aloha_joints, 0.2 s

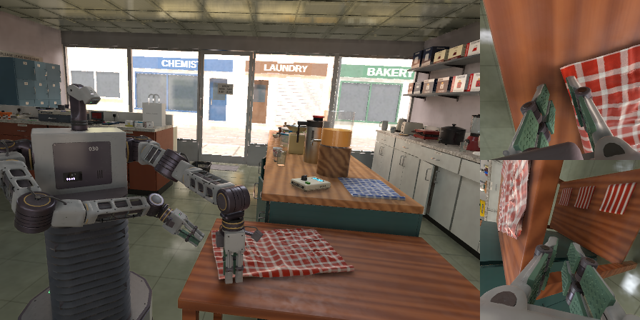R joints 70 -9 -101 90 -164 56 164, 442 366 718, 56 62 -55, -37 -41 -83, 18. L joints 87 7 -54 9 52 -90 -113, 802 306 787, 2 4 -100, -92 39 0, 30. Torso joints 157. Camera 1437 -129 1295, -80 56 -21, 56 83 5
[1.512, 0.117, -0.948, 0.149, 0.916, -1.575, -1.972, 0.27, 1.219, -0.156, -1.757, 1.564, -2.867, 0.979, 2.869, 0.16, 0.157]

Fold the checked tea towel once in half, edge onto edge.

[1.452, 0.217, -0.953, 0.363, 0.923, -1.615, -1.888, 0.27, 1.220, -0.157, -1.756, 1.562, -2.865, 0.978, 2.868, 0.17, 0.157]
